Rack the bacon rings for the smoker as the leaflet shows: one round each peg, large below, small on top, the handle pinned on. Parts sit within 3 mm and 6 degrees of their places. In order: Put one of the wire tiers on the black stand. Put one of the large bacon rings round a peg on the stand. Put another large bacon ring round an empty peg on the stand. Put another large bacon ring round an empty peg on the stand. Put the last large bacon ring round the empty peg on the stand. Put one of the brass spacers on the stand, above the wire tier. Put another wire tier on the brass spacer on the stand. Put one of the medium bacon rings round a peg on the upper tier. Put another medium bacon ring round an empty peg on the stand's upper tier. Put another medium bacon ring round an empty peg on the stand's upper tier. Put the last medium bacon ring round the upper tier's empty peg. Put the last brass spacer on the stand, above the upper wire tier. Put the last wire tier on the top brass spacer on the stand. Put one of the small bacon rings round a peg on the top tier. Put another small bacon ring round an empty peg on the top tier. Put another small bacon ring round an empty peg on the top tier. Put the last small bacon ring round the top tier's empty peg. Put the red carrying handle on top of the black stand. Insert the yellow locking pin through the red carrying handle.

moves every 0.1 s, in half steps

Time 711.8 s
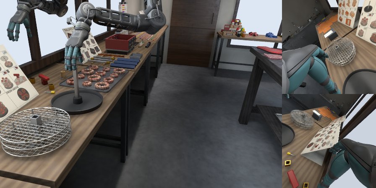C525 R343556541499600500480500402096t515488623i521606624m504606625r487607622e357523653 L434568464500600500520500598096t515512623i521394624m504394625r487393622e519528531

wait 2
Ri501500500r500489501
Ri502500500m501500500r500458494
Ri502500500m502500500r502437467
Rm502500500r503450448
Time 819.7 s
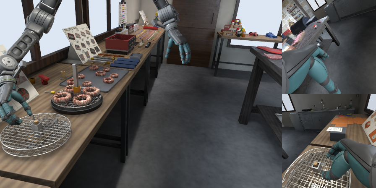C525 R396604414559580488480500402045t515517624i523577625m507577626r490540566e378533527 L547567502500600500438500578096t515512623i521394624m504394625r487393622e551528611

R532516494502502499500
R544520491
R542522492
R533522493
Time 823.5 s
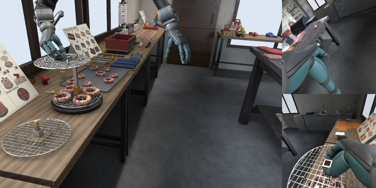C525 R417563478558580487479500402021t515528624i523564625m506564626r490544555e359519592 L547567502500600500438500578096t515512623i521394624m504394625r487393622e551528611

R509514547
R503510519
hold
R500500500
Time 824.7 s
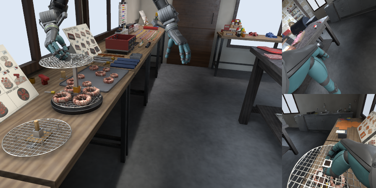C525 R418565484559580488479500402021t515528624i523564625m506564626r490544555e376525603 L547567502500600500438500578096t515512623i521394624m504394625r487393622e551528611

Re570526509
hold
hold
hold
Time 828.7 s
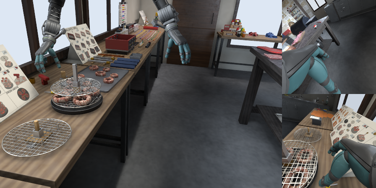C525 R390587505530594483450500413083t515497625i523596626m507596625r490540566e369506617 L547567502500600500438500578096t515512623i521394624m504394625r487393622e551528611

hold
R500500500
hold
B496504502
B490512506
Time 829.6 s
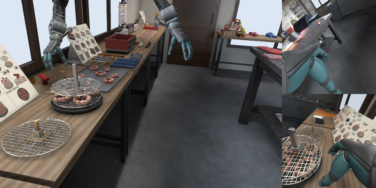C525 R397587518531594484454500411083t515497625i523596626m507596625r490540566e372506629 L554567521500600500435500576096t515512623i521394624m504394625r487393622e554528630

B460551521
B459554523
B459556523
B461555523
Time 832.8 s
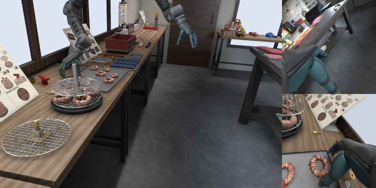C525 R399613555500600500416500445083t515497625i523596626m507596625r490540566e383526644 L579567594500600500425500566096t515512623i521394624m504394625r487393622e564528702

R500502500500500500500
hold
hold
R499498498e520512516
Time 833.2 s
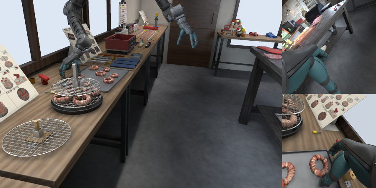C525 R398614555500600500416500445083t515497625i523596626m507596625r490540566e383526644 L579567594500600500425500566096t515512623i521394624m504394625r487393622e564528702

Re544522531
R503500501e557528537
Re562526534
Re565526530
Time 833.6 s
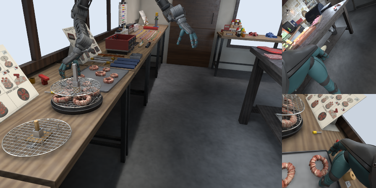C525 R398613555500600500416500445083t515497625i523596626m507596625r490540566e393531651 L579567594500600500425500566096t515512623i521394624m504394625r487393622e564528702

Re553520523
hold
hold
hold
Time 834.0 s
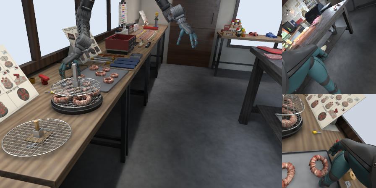C525 R398613555500600500416500445083t515497625i523596626m507596625r490540566e400534654 L579567594500600500425500566096t515512623i521394624m504394625r487393622e564528702

hold
R506516487e491504479
R511532476e483506459
R510542479e477504453
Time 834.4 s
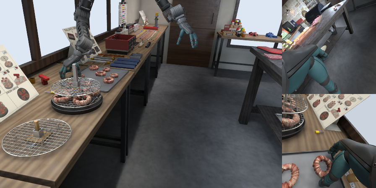C525 R400617552500600500416500445083t515497625i523596626m507596625r490540566e398535650 L579567594500600500425500566096t515512623i521394624m504394625r487393622e564528702

R503540491e476498463
R500526500e484498479
R500508500
hold
hold
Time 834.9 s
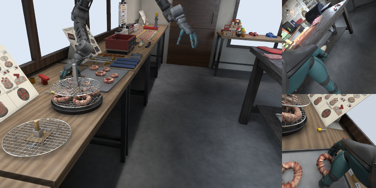C525 R400622552500600500416500445083t515497625i523596626m507596625r490540566e395534645 L579567594500600500425500566096t515512623i521394624m504394625r487393622e564528702

Rt500505500i500495500m500494500
Rt500511500i500489500m500488500
Rt500511500i500489500m500488500
Rt500510500i500489500m500488500
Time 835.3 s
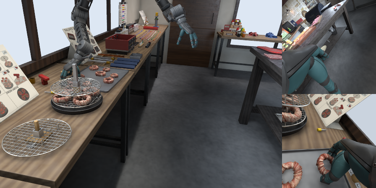C525 R400622552500600500416500445063t515507625i523585626m507585625r490540566e395534645 L579567594500600500425500566096t515512623i521394624m504394625r487393622e564528702

Rt500501500m500497500
Rt500504500i500500499r500500499
Rt501511500i500499500m500498499r500500497
Rt501516499i500497500m500495499
R500496500t501514499r500500497
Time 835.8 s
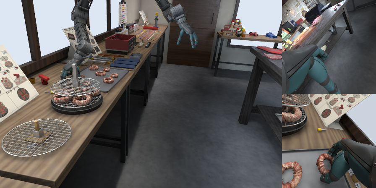C525 R400622552500600500416500445061t515509625i524584625m507585625r490540563e395534645 L579567594500600500425500566096t515512623i521394624m504394625r487393622e564528702

R500478500t500514499i499491500m499490499r500500497e479488497
R499454498e457476492
R499430487t500514499r500500497e437464476
R503418472e447470473
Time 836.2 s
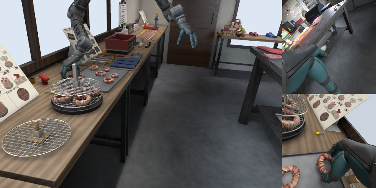C525 R400614551500600500416499445058t515510625i523583626m506583625r490540560e387530643 L579567594500600500425500566096t515512623i521394624m504394625r487393622e564528702

R508422447r500501497e483496466
R515436428502500499500e508516454
R517444415
R514444412r500501498
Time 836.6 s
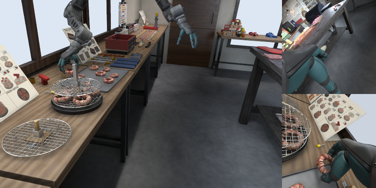C525 R403599538500600500416500445058t515510625i523582626m506582625r490541557e386531634 L579567594500600500425500566096t515512623i521394624m504394625r487393622e564528702

R514446412
R517448413
R525456410e517506415
R532466410e523504411
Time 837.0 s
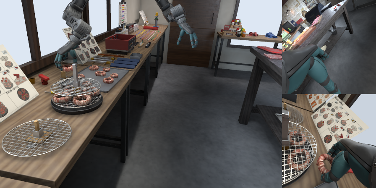C525 R406589520500600500416500445058t515510625i523582626m506582625r490542556e389533617 L579567594500600500425500566096t515512623i521394624m504394625r487393622e564528702

R543482412e536504412
R547496422e543504422
R536514446500498500500
R519524471
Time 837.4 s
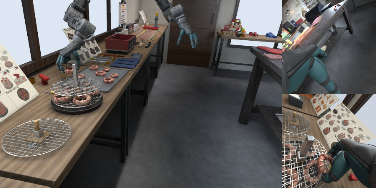C525 R415587504500600500416500445058t515510625i523582626m506582625r490542556e397534601 L579567594500600500425500566096t515512623i521394624m504394625r487393622e564528702

R506520491
hold
R500500500
hold
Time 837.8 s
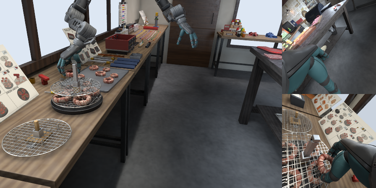C525 R415590503500600500417500445058t515510625i523582626m506582625r490542556e398534600 L579567594500600500425500566096t515512623i521394624m504394625r487393622e564528702

R500504500
R499516498
R499530498
R499536498
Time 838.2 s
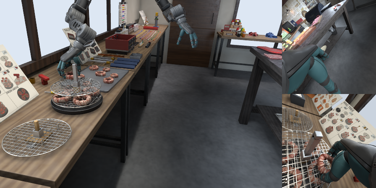C525 R415594502500600500417500445058t515510625i523582626m506582625r490542556e399535600 L579567594500600500425500566096t515512623i521394624m504394625r487393622e564528702

R500532500
R500520500
hold
hold
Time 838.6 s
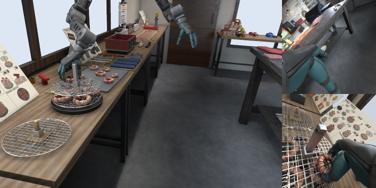C525 R415598502500600500417500445058t515510625i523582626m506582625r490542556e401535600 L579567594500600500425500566096t515512623i521394624m504394625r487393622e564528702

Rt499515498i500493499m501492498r500501500
Rt499511499i500495499m501494499
R499500498t500504500i500498500m500498500
R499502498t501499500i500502500m499501500r500499500
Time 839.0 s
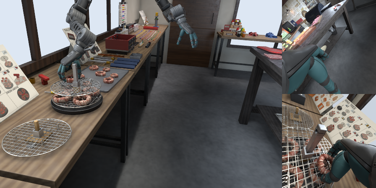C525 R415598502500600500417500445059t514508624i524583625m506583625r490543556e401535600 L579567594500600500425500566096t515512623i521394624m504394625r487393622e564528702

Rt501497500i500504500m499503500
Rt501497500i500504500m500504500
hold
Rt500499500m500502500r500500501
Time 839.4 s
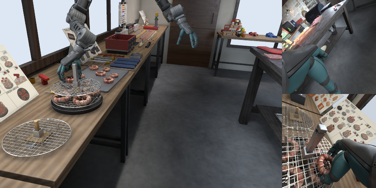C525 R415598502500600500417500445066t515506624i524587625m506587625r490542556e401535600 L579567594500600500425500566096t515512623i521394624m504394625r487393622e564528702

R500496500t500495500i500506500m500506500r500499505
R501474502t500492500i500509500m500509500r500499506
R505450504r500499505
R521440522500498500500r500499505
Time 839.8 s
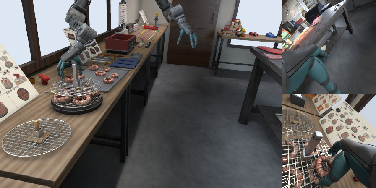C525 R416591503500600500417500445082t515498624i524595626m506595625r490541562e400535601 L579567594500600500425500566096t515512623i521394624m504394625r487393622e564528702

R540446548500494500500r500499504e482500528
R560468571502490499500r500500503e486504540
R568492582502490499500e494510547
R569512589500490500500r500500501e499512553
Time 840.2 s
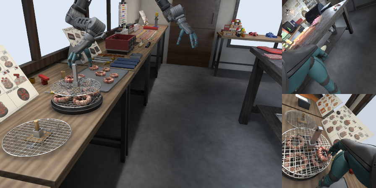C525 R428586517501600500420500439083t515497624i524596626m506596625r490540566e397536608 L579567594500600500425500566096t515512623i521394624m504394625r487393622e564528702

R563524593500490500500e498510556
R553534592500490500500
R548540593502490499500
R544546593502490499500
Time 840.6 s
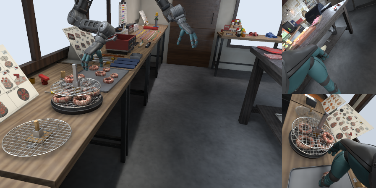C525 R439593536500600500425500434083t515497624i524596626m506596625r490540566e397538620 L579567594500600500425500566096t515512623i521394624m504394625r487393622e564528701

R542548594500490500500e494498554
R542548594500490500500e494496549
R541548593500490500500
R539550589502490499500
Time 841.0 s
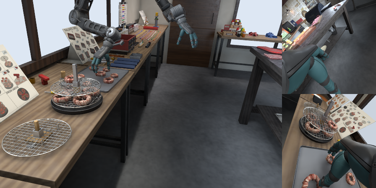C525 R448603556500600500430500428083t515497624i524596626m506596625r490540566e396537631 L579567594500600500425500566096t515512623i521394624m504394625r487393622e564528701

R536550584502490499500e504498536
R524548556e499498510
R513544527500496500500e501502494
R504528507e502502492
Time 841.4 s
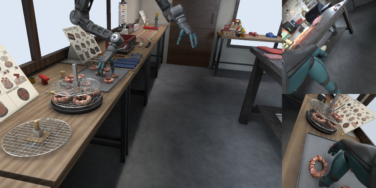C525 R452613566500600500434500425083t515497624i524596626m506596625r490540566e397537635 L579567594500600500425500566096t515512623i521394624m504394625r487393622e564528702

hold
hold
hold
R508516487
R516532480
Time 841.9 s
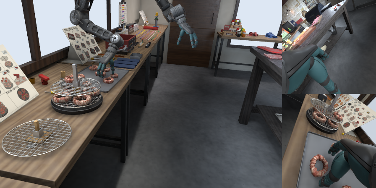C525 R452614565500600500434500425083t515497624i524596626m506596625r490540566e398538634 L579567594500600500425500566096t515512623i521394624m504394625r487393622e564528702

R517542482
R507540493
R502526499
hold
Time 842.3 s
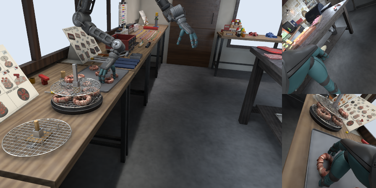C525 R455622563500600500433500425083t515497624i524596626m506596625r490540566e402540632 L579567594500600500425500566096t515512623i521394624m504394625r487393622e564528702

hold
hold
Rt500506500i500495500m500494500
Rt500512500i500489500m500488500
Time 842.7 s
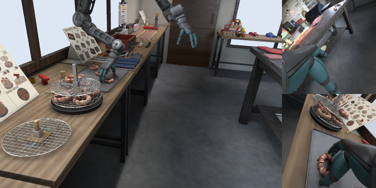C525 R455622563500600500434500425077t515501624i524593626m506593625r490540566e402540632 L579567594500600500425500566096t515512623i521394624m504394625r487393622e564528702

Rt500512500i500489500m500488500
Rt500512500i500489500m500488500
Rt500502500i500500499m500500499
Rt501508500i500499500m500499499r500500498
Rt501514500i499496500m500497499r500500497
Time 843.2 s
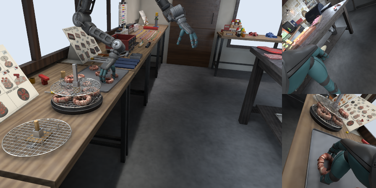C525 R455622563500600500434500425064t515507624i524587625m506586625r490540566e402540632 L579567594500600500425500566096t515512623i521394624m504394625r487393622e564528702

Rt501514499i499494500m500494499r500500497
R500496500t500514499i499491500m500491499r500500497
R500474500t500514499i500490500r500500497
R500446496500502500500m500491499r500500497
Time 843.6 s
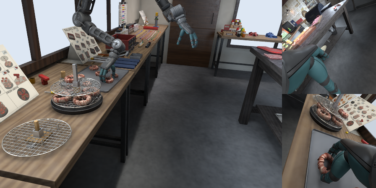C525 R455620563500600500434500425061t515509624i524586625m506584625r490540562e402540632 L579567594500600500425500566096t515512623i521394624m504394625r487393622e564528702

R501424476r500500497e486496490
R503416450500504500500e494500473
R505426423500506500500m500493499r500501497e513508454
R507444405500508500500e528512441
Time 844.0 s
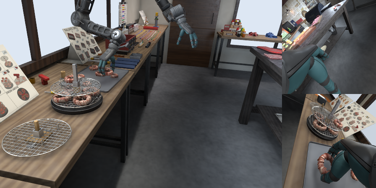C525 R455604554500600500431500427060t515509624i524585625m506584625r490540558e401540628 L579567594500600500425500566096t515512623i521394624m504394625r487393622e564528702

R508454395500508500500e536512431
R507454390500508500500i499493500r500501499
R507452390500506500500
R509452392498506501500
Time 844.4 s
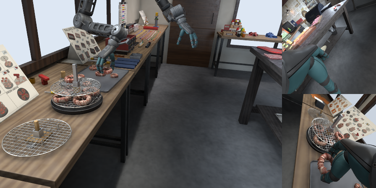C525 R457594532501600500427501431060t515509624i524585626m506584625r490542556e409542613 L579567594500600500425500566096t515512623i521394624m504394625r487393622e564528702

R507452393498508501500t501514499r499501499
R507454393500508500500
R504456392500508500500e543480415
R499458391498508501500
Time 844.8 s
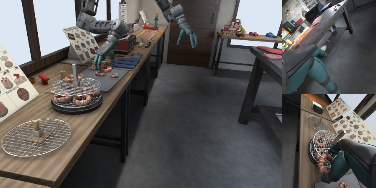C525 R458585510500600500424500435060t515509624i524585626m506584625r489543555e418539596 L579567594500600500425500566096t515512623i521394624m504394625r487393622e564528702

R481468390498508501500
R465482394500508500500
R442498404500510500500
R429512413498510501500
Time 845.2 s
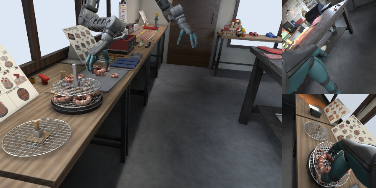C525 R451581488500600501420500441060t515509624i524585626m506584625r489543555e424533582 L579567594500600500425500566096t515512623i521394624m504394625r487393622e564528702

R420522421498508501500
R423526429498506501500
R441530450497506499500
R468536473
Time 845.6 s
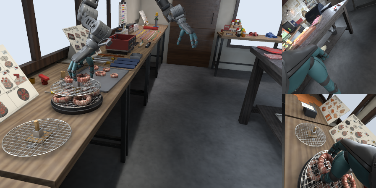C525 R436585473500600500416500445060t515509624i524585626m506584625r489543555e425527573 L579567594500600500425500566096t515512623i521394624m504394625r487393622e564528702

R487526492
hold
hold
R500502500
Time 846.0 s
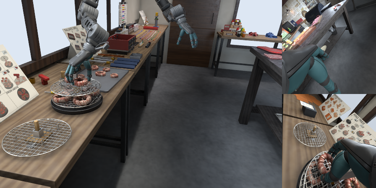C525 R435589472500600500416500445060t515509624i524585626m506584625r489543555e426526572 L579567594500600500425500566096t515512623i521394624m504394625r487393622e564528702

hold
hold
R501518502
R503536501
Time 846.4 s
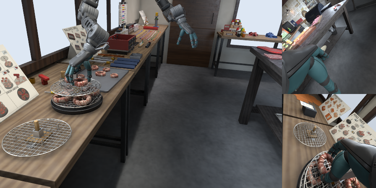C525 R435590472500600499416500445060t515509624i524585626m506584625r489543555e427526572 L579567594500600500425500566096t515512623i521394624m504394625r487393622e564528702

R504542502
R503534501
R500520500
hold
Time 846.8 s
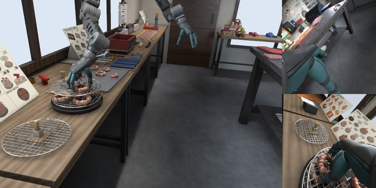C525 R435597473500600500416500445060t515509624i524585626m506584625r489543555e429525571 L579567594500600500425500566096t515512623i521394624m504394625r487393622e564528702

hold
hold
R500502500t502511500i499494500m500495500
Rt501504500i500498500m500498500
Rt500499500i500501500m500501500
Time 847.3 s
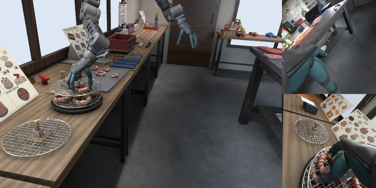C525 R435598472500600499416500445062t516508625i524585626m506584625r489543555e430525571 L579567594500600500425500566096t515512623i521394624m504394625r487393622e564528702

Rt499497500i500503500m500503500
Rt499497500i500504500m500504500
hold
R500496500t500494500i500506500m500506500r500499502
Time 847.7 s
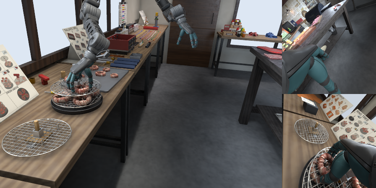C525 R435598472500600499416500445069t515505625i524590626m506588625r489543555e430525571 L579567594500600500425500566096t515512623i521394624m504394625r487393622e564528702

R500476500t500492500i500507500m500508500r500499505
R502452503r501497506
R518436520r501498506e471512519
R537436543r501499505e472520527
